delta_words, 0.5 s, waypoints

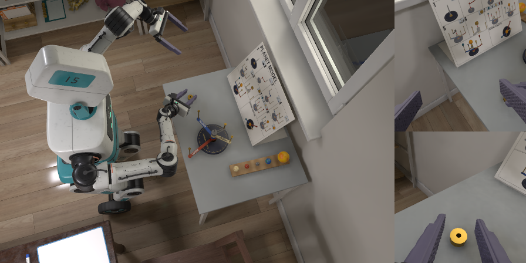R 4 1605 813, 47 53 70, 83 0 -56, 49. L -41 1380 988, 72 68 -17, -20 -4 -98, 128. Base. Camera 1646, 2 93 35, 100 -3 0

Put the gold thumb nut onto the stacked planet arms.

R right 1 down 21 away 1 tipaway 0 close 6 L right 0 B500500500
